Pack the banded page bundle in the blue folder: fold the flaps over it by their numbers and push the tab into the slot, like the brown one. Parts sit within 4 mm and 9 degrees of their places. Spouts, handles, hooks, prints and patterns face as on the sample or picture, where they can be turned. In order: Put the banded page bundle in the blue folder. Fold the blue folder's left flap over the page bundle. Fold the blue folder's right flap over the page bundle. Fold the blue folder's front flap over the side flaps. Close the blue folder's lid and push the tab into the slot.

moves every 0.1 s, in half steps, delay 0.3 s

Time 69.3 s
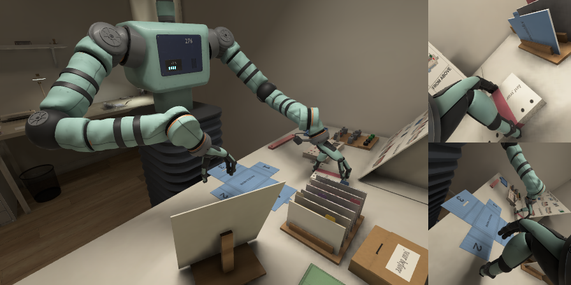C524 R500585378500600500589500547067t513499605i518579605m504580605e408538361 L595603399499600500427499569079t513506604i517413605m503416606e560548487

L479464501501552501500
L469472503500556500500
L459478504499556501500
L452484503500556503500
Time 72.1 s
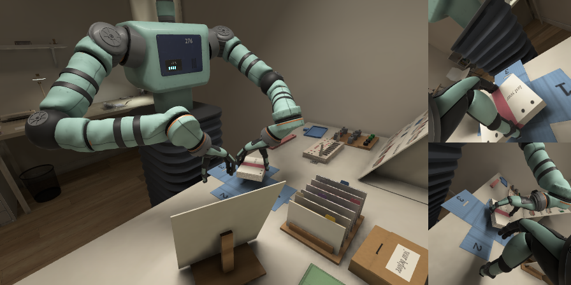C524 R500585377500600500589500547067t513499605i518579605m504580605e408538361 L530594401500600500590500456079t512506604i518413605m503416606e556535459

L497514503499520499500
L500506503499510499500
hold
hold
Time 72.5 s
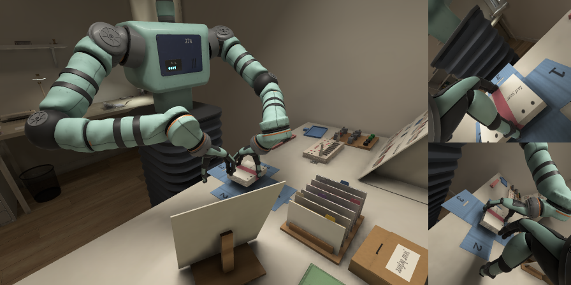C524 R500585377500600500589500547067t513499605i518579605m504580605e408538361 L526598401499600500571501430079t512507604i518414605m503416606e549535451

hold
hold
L500496506
hold
Lt501475502m501511501
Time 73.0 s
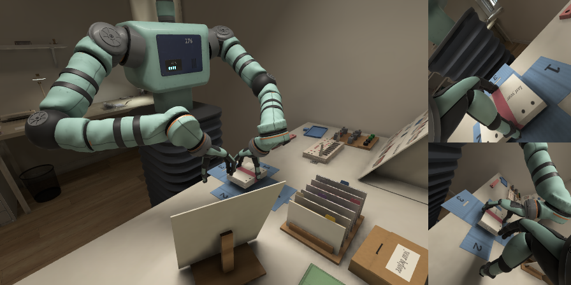C524 R500585377500600500589500547067t513499605i518579605m504580605e408538361 L526599401500600500568500427079t512507604i518414605m503416606e548535451

hold
hold
L501506504506500494500
L501512504510500490500
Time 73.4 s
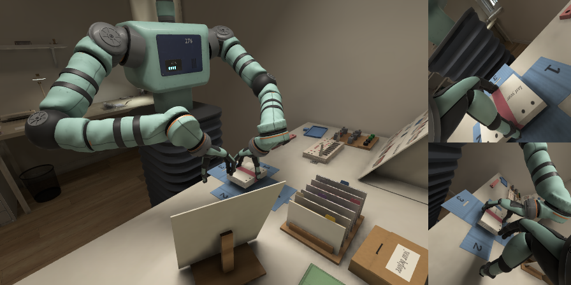C524 R500585377500600500589500547067t513499605i518579605m504580605e408538361 L526599402500600500568500427079t512507604i518414605m503416606e548535451

L501510504
L500506503
L500504503
L501504504500500500500t501481502i499510502m500508500
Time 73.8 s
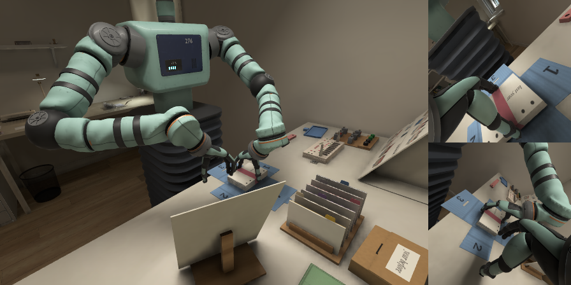C524 R500585377500600500589500547067t513499605i518579605m504580605e408538361 L526602402504600504568500427079t512507604i518414605m503416606e545535449

L501502504t500494501i500503501m500503500
Lt500501500i500499500m500499500
Lm500498500
Lt500501500i500498499m500498500
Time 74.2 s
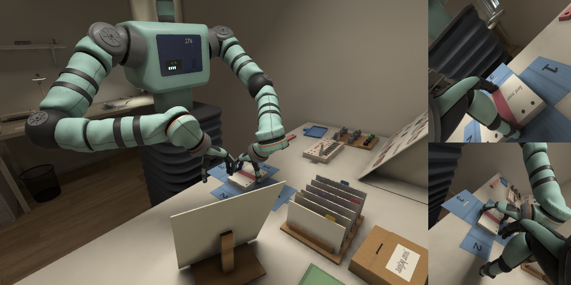C524 R500585377500600500589500547067t513499605i518579605m504580605e408538361 L526603402504600505568501427079t512507604i518414605m503416606e544535449

Lt500501500i500497499m500497500
Lt501504499i500495498m500495499
Li500494497
Lt501502499i500496497m500497498
Li500499499m500498499
Lt500499500
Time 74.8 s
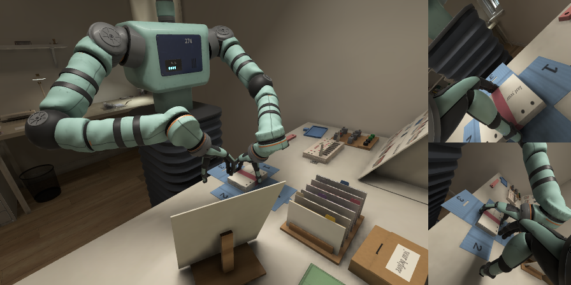C524 R500585377500600500589500547067t513499605i518579605m504580605e408538361 L526604402504600505568500427080t512511603i518411604m503412606e544535448

hold
hold
L500470503
L503446506500498500500t500498501i500499499m500501500
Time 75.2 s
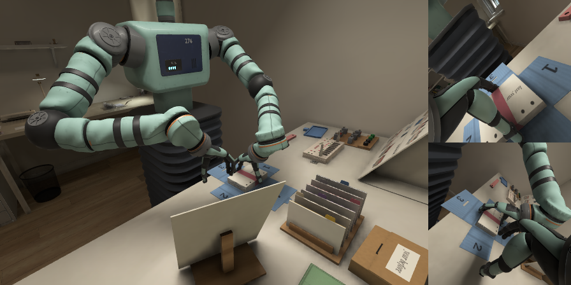C524 R500585377500600500589500547067t513499605i518579605m504580605e408538361 L526604402504600505568500427080t513514602i517411604m503409605e544535448

L510450510499482504500
L516464513499464507500t500496502i500501501m500503501
L520478517499452510500t500495501i500501500m500501500
L523488520499446513500t500488503i500506502m500503501
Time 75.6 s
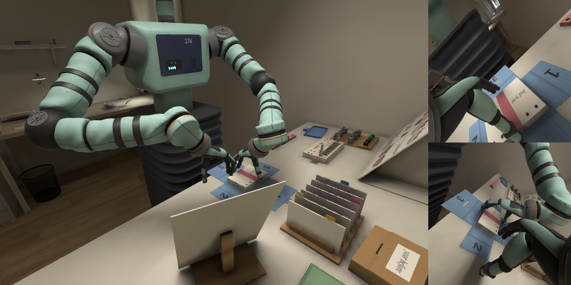C524 R500585377500600500589500547067t513499605i518579605m504580605e408538361 L526598402505600504568500427080t512512602i517412605m503409605e548534450

L523492523497444514500t500497501i500502500m500504500
L523494523496444513500t501495501i500505501
L524494521496444513500t501484502i500512502m500507501
L524494521496444513500t500499499i500502499m500504500
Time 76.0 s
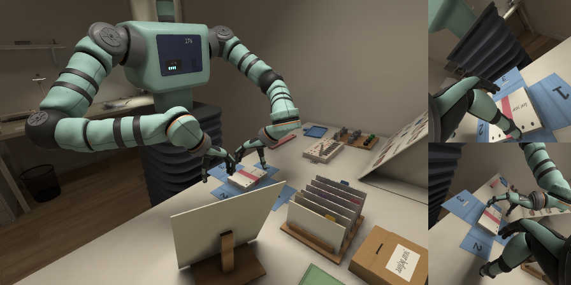C524 R500585377500600500589500547067t513499605i518579605m504580605e408538361 L530593405496600503589505454080t512506604i517415605m503411605e558535461

L521496521497444511500t500502499i500500499m500505500
R500498503 L521494521497446511500t500506498m500504499
R510504510 L523494523496446513500t500501499i500501499m500505500
R521510516497500503500 L521494521496444513500t500498499i500503499m500505500
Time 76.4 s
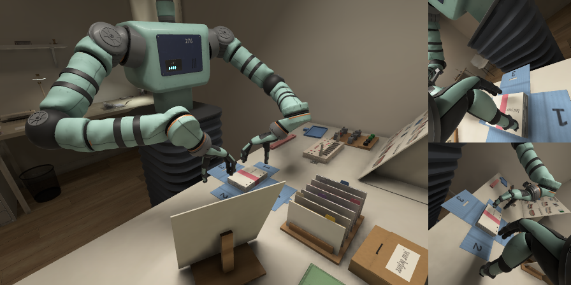C524 R500585378500600500589500547067t513499605i518579605m504580605e408538361 L535592409487599496599513496061t513495607i517424607m503418606e565540478

R531518523497500506500 L521496521497444514500t500497500i500504500m500504500
R539522528497500506500 L521496521496444513500t500496500i500505500m500505500
R539526528497500506500 L521498521497444511500t500495500
R535530524497502506500 L521502521497448511500i500504500m500504500
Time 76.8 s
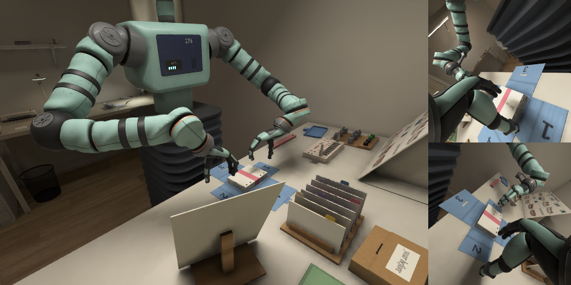C524 R502587379499600499588501547067t513499605i518579605m504580605e411539361 L540591414482597487590522537063t513499605i517423605m503423605e566544497

R523530517 L517520520497460508500t500498500i500501500m500501500
R508528509 L515536518497474506500t500490500i500508500m500504500
R500526503 L510540513499488501500t500498500i500501500m500501500
R497522500 L507538507500496500500t500494500i500504500m500503500
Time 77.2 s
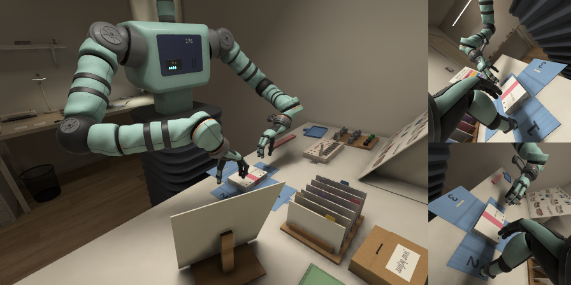C524 R511593385494600498589507546067t513499605i518579605m504580605e422543364 L545591418480595477565530570054t513494605i517428605m503428605e562547514

L504522504t500503500i500497500m500499500
R497504500
hold
L497498500
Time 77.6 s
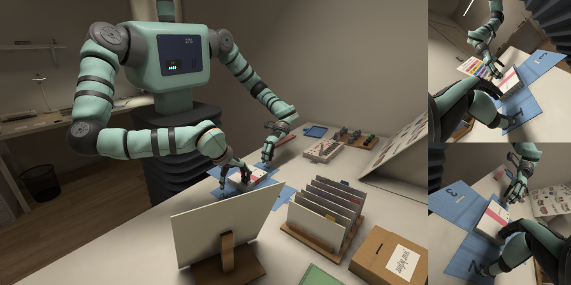C524 R512599386494600498589506546067t513499605i518579605m504580605e424546366 L548600421481594473555533577046t513489605i517432605m503430605e557551518

R497504500i500501500
Rm500500501 L497506497
R497506500 L496512496
Rm499501502 L494510494500500497500
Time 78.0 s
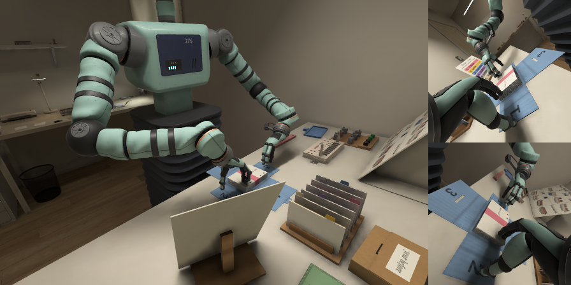C524 R512599386495600498589505546067t513499605i518579605m504579604e423546366 L548601421481594474555533577049t513492605i517430605m503429605e556551518

L493504496
L490502493500500500500
L489500489
L492494491
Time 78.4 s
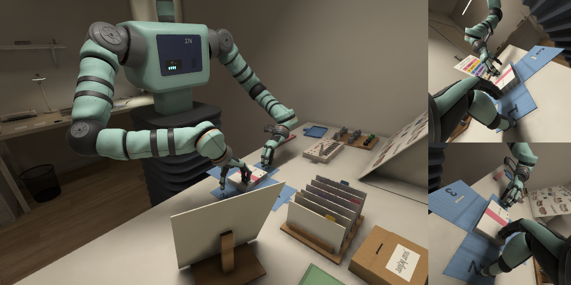C524 R512599386495600498589505546067t513499605i518580605m503579605e423546367 L547603420482595474555532577050t513492605i517430605m503429605e555552517

L493488496
L494478497t501496500
Rm500503501 L493472496t501494500
L489470491
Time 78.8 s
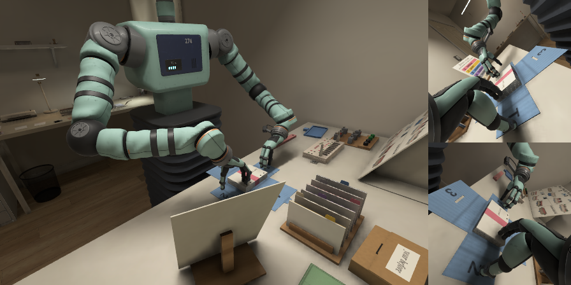C524 R513599386496600498589505546067t513499605i518580605m503578605e423547367 L546602419482595474555532577053t512496605i517430605m503429605e555553515

L484472487t501492500
L482476484t502491500
Rm500504501 L482480484t502490500
L483488486t502490500
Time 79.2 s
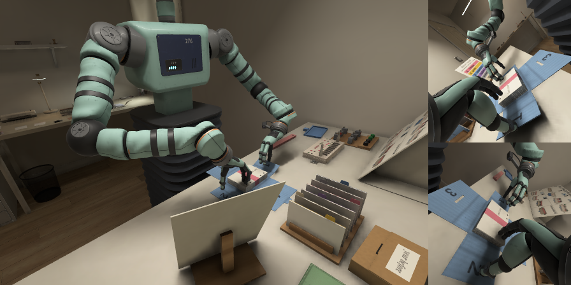C524 R513599386496600498589505546067t513499605i518580605m503578605e423546367 L545597417482595474555532577055t512497604i517430605m503429605e557551516

L487492490t502491500
L497492500
L511492511
Rm499504502 L527508524496500504500t500503500
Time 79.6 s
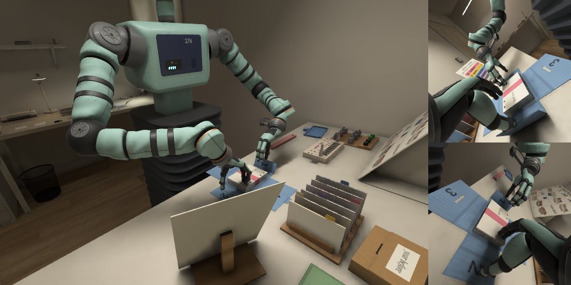C524 R512599386496600498589505546067t513499605i518580605m504579605e423546367 L541593415482595474555532577049t513491604i517430605m503429605e558551514

L532528533490500507500t499505500
L525538526484500510500t499505500
L514536514483500511500
L506522506490500507500
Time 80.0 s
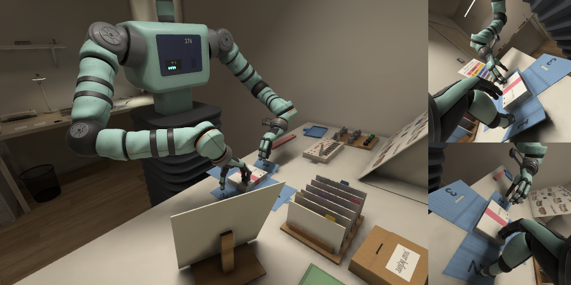C524 R512599386496600498589505546067t513499605i518580605m504579605e423546367 L545595418480594472555535576045t514488604i517430605m503429605e558550516

hold
hold
hold
Rm499505501
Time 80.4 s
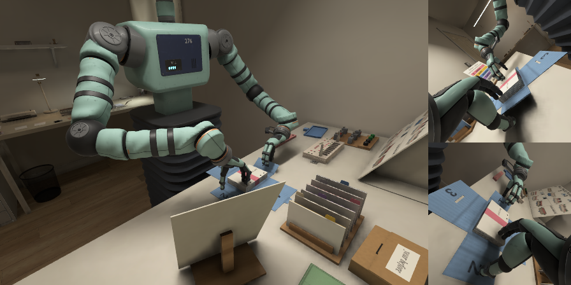C524 R512599386496600498589505546067t513499605i518580605m503579606e423546367 L548601420474589463552545572049t513491604i517430605m503429605e552554518

hold
L499498499
Rm499505500
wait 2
L486498494500506500500
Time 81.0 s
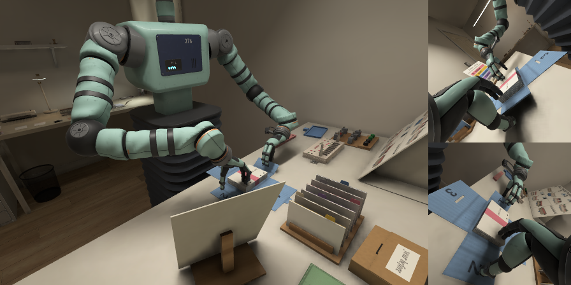C524 R512599386496600498589505546067t513499605i518580605m503579606e423546367 L548601420474589463552545573049t513491604i517430605m503429605e552555518

L472498489500512500500
Rm500505501 L465496487501514499500t500501500
L462492487503516497500
L462488487504516496500
L465484487506514494500
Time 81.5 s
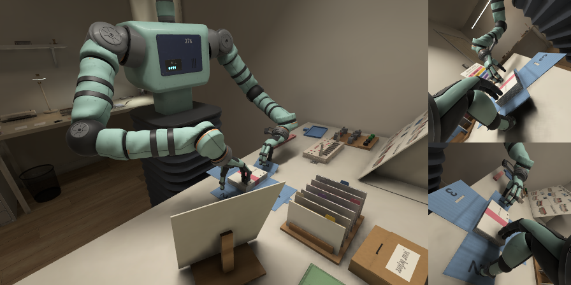C524 R512599386496600498589505546068t513499605i518580605m503580605e423546367 L545601419472589465555545570049t513491604i517430605m503429605e552555516

L470478484506508494500t500499500
L475476480506502494500
L476476482t501495501
Rm499505502 L477478483
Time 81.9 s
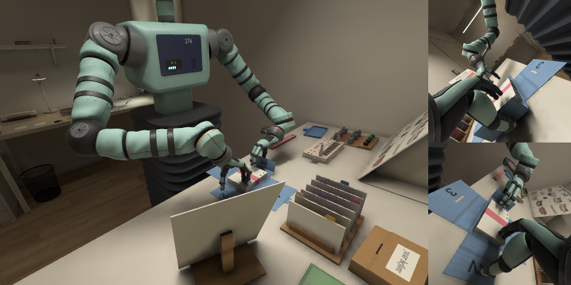C524 R512599386496600498589505546068t513499605i518580605m504580605e423546367 L537599416472591471565541565052t512495604i517430605m503429605e554554512

L479482482t502495501
L480488483t502496500
L482494484497500503500
L483498486494500506500
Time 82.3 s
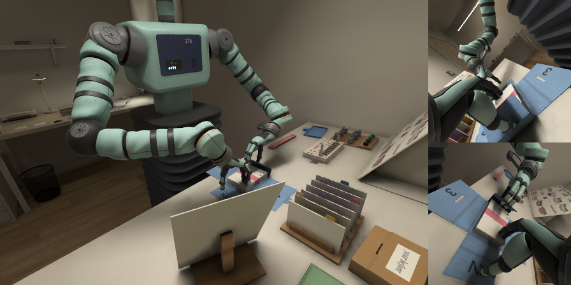C524 R512599386496600498589505546067t513499605i518580605m504580605e423546367 L532595412474593474566537565051t512493605i517430605m503429605e557553509

L486502489491500511500
L492506491490500513500
Rm499505501 L496508496490500510500t500501500
L499508499490500507500
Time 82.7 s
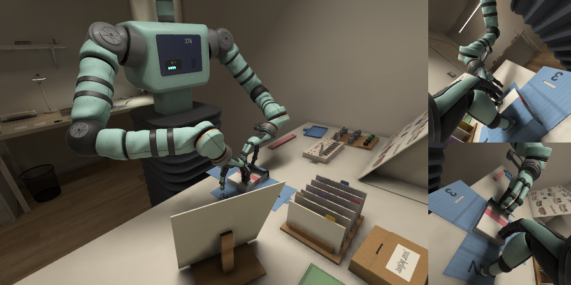C524 R512599386496600498589505546067t513499605i518580605m504579606e423546367 L527593409472592472565540564048t513490605i517430605m503429605e555554506

L500508500t500502500
R499504499m499503500 L500508500
R497484494501498499500i500499500m500502500 Lt499504500
R494464489506496492500t500502500i500497500m500499500 Lt499506500
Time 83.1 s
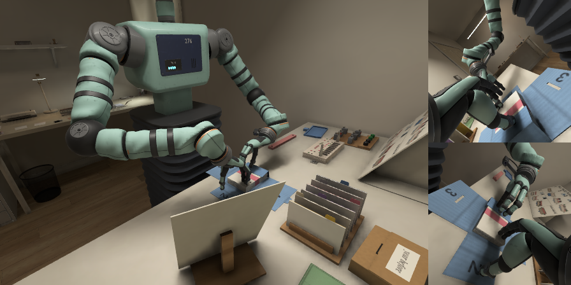C524 R512599386496600498589505546067t513499605i518580605m503580606e423546367 L526595407465587465562549561047t513489605i517430605m503429605e551557505

R492466480514496477500t500505501 L499504501t499508500
R487484476521494465500t500515501i500491501m500494500e445512515 Lt498510500
R483502474521494462500t500501500i500498500m500497500 Lt497511500
R485516476519496465500t500506500i500495500 Lt497512500
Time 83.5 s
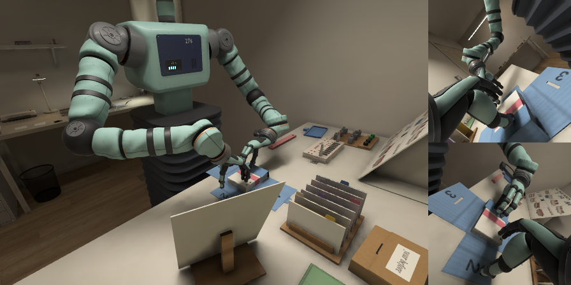C524 R512596385499600500588501547067t513500605i518579605m503581606e421545365 L526596407465587465562550561044t514486604i517430605m503429605e550558505

R489528483514500472500t500515498i500489499m500494499 Lt498513500
R492530491511502480500t500496499i500503500m500499500 Lt498513500
R494518497504500490500i500506500 Lt498514500
R499504499500500497500 Lt498514500
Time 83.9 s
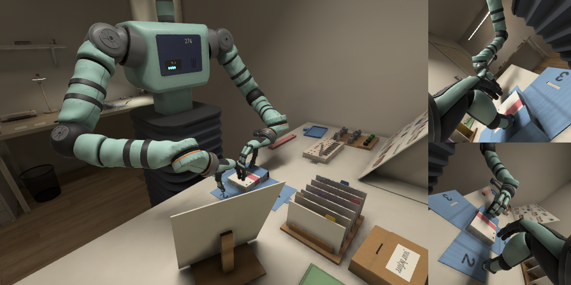C524 R510595380525596515582471549056t513507605i518573606m503577606e411549370 L526595407465587465562550561045t513487604i517430605m503429605e550558506

Lt498515500
R500498503 Lt497516500
Lt497517499
hold
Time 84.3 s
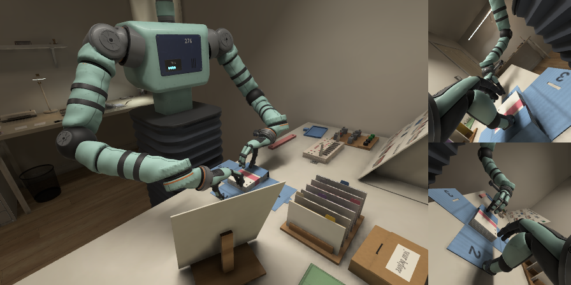C524 R509600378534592520579461546058t513505605i518575606m503575606e409553375 L526595407465587465562550561046t513488604i517430605m503429605e550558506

Lt497518498
R503498503 Lt497518498
Lt497519498
hold
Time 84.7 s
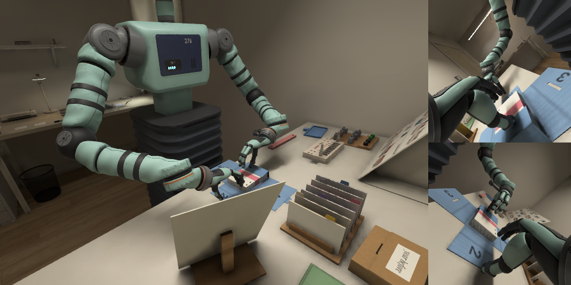C524 R509600378534592520579461546060t513503604i518576606m503576606e409553375 L526595407465587465562550561046t513489605i517430605m503429605e551557506

Lt497519498
hold
R501500501500498500500 Lt497518498
R503506500 Lt497517498
R504510501499498501500
R506506506 Lt498515498
